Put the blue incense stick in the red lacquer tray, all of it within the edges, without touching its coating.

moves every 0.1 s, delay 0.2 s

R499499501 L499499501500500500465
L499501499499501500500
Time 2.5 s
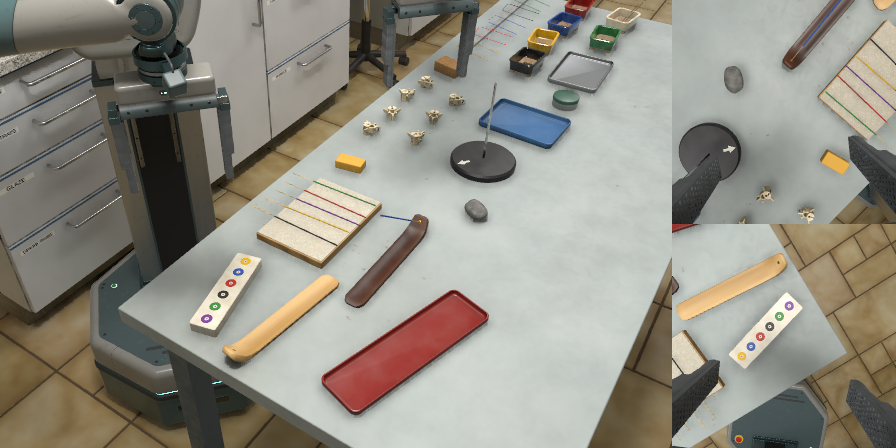C540 R439654462500600500403500474128e355597470 L537650534500600500403500474128e550577618

L499504497497503500500
R498499501 L500511492494507501500
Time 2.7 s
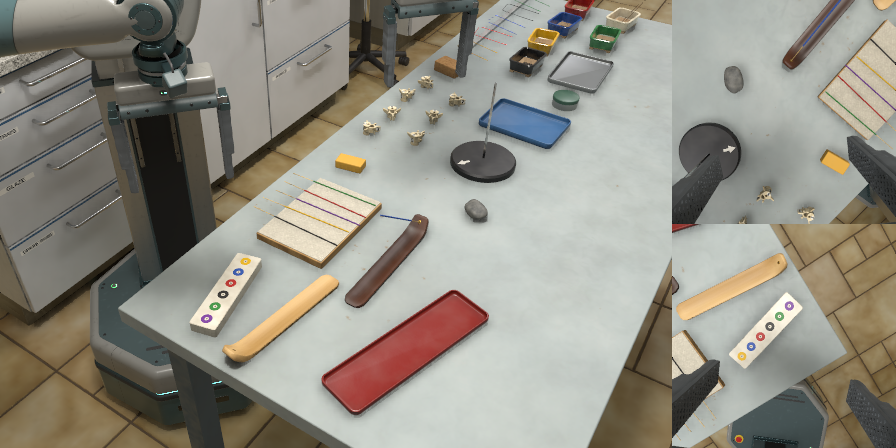C540 R439654462500600500403500474128e355597471 L537650534500600500403500474110e550577618

L501518487491511501500
L502526483489514502500
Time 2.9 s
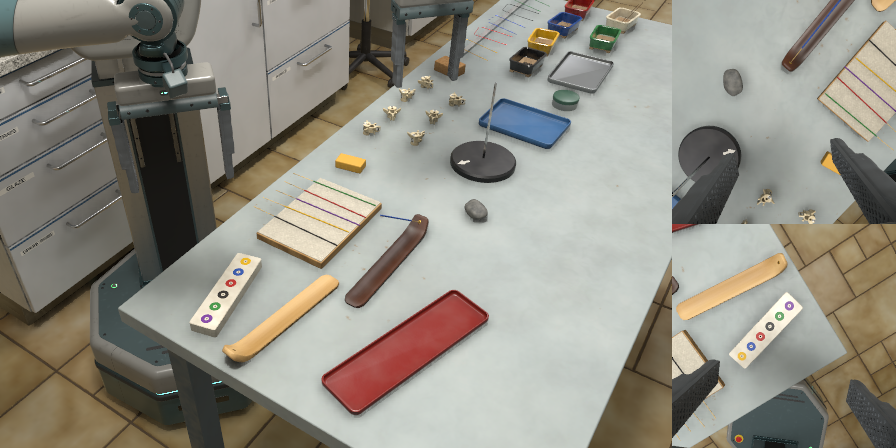C540 R439654462500600500403500474128e355597471 L537651533500600498403499476093e550578618

L503530481487516502500
L503532482486516502500
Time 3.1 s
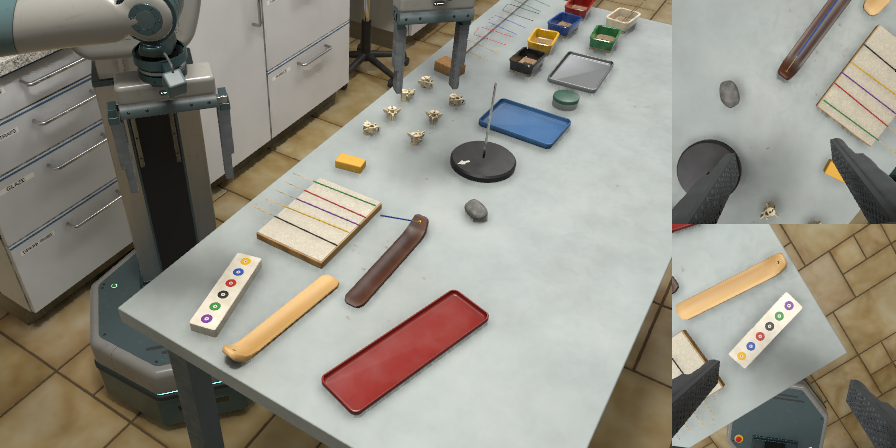C540 R439654462500600500403500474128e355597471 L537656530498600492401497485093e552584619

L503533483486517502466
L503533484485517502500
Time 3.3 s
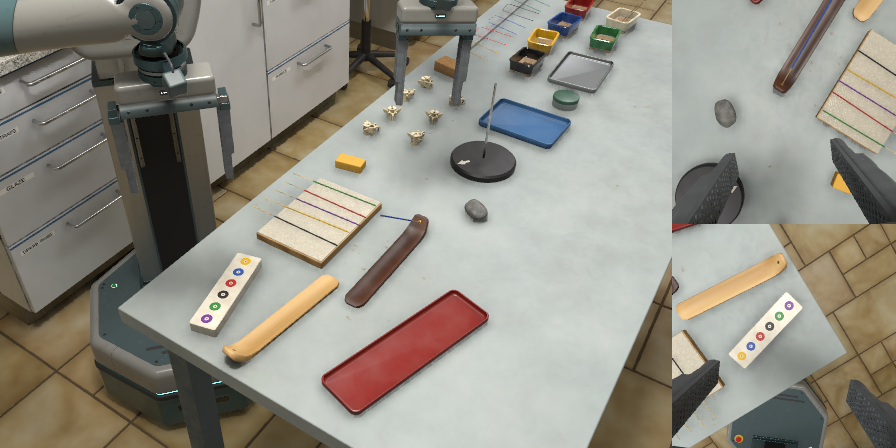C540 R439654462500600500403500474128e355597471 L538662526495599484400494495093e554592621

L503533484485517502500
L503533484485517502500
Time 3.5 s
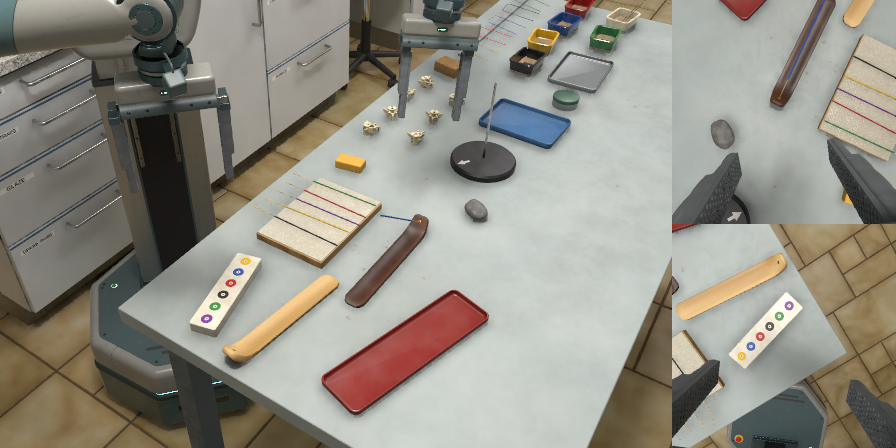C540 R439654462500600500403500474128e355597471 L539666524493597479400493503072e554596622

L502534484486516502500e498542509
L501535484486517502500e497533506
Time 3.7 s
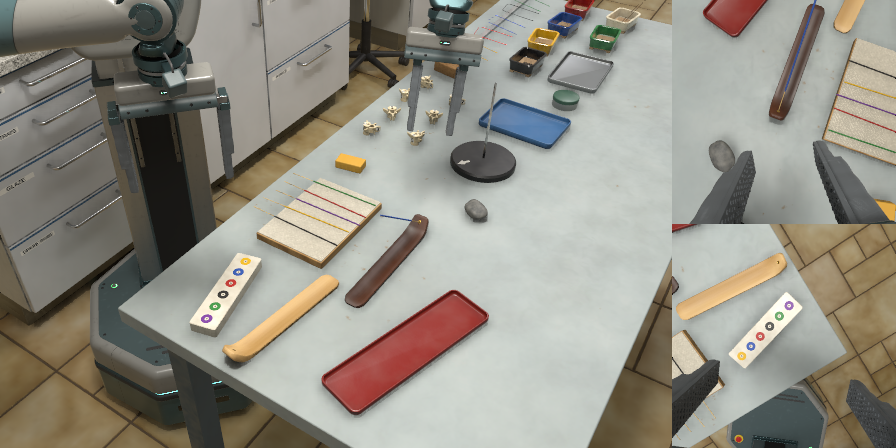C540 R439654462500600500403500474128e355597471 L540673520488594470402492516059e555612626

L500534485486516502500e496530506
L499533485486517502500
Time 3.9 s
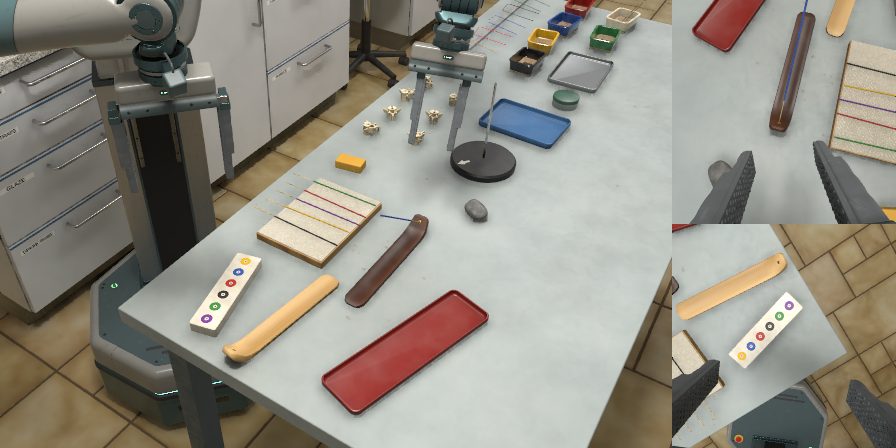C540 R439654462500600500403500474128e355597471 L540679517483592464404493526059e554619627

L497533484485516502465
L496531485486516502500
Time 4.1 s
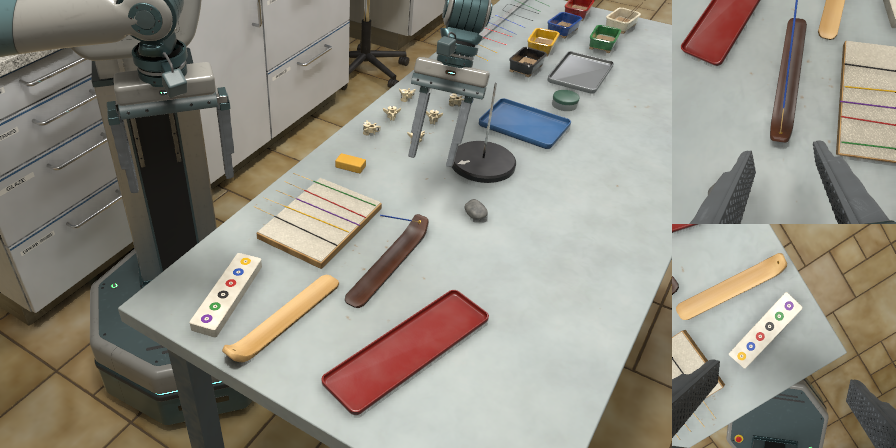C540 R439654462500600500403500474128e355597470 L540685515478588459407494536059e553624628

L494528486487514502500
L494522488490512501500
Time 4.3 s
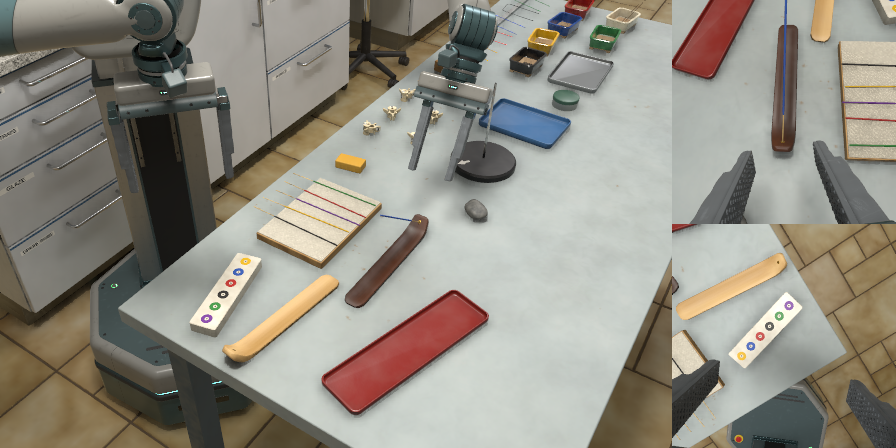C540 R439654462500600500403500474128e355597470 L540691512472584454411496546059e552630628

L493515491493508500500
L495508495496505500500
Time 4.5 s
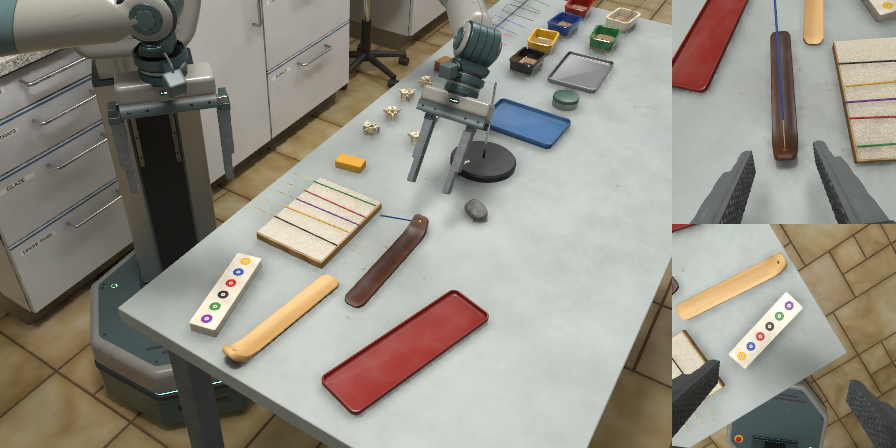C540 R439654462500600500403500474128e355597470 L539695510468581451414497551059e552634628

hold
hold
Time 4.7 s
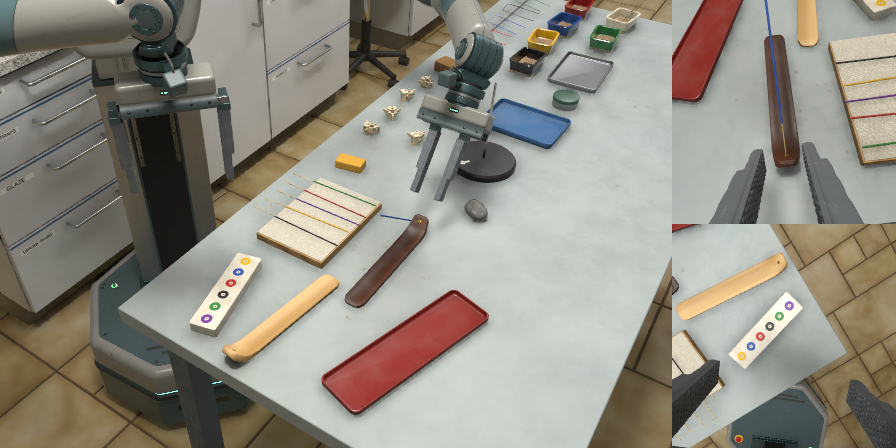C540 R439654462500600500403500474128e355597470 L538697508466579450417499555025e550639627

hold
hold
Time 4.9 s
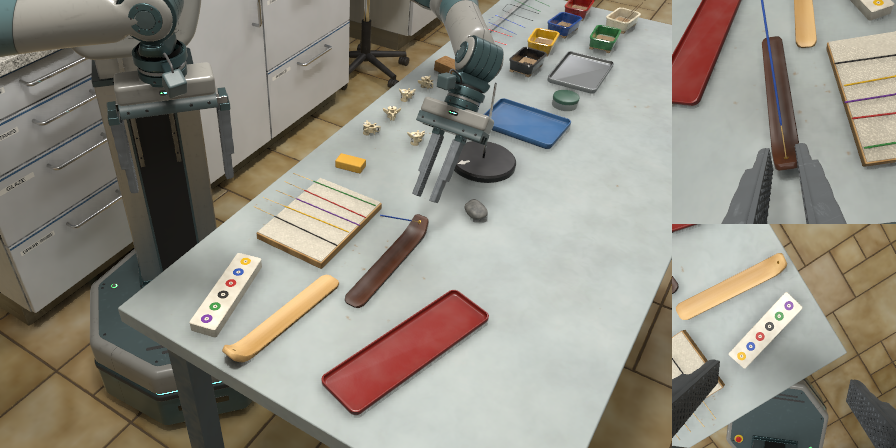C540 R439654462500600500403500474128e355597470 L538698508465579449418500557024e550641627

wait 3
L498497502
L498497503
hold
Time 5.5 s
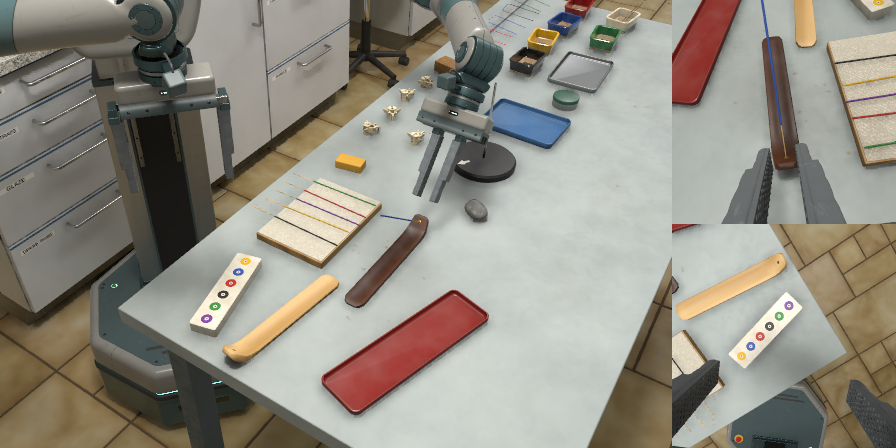C540 R439654462500600500403500474128e355597470 L538698508465579449417500556024e550641627

hold
hold
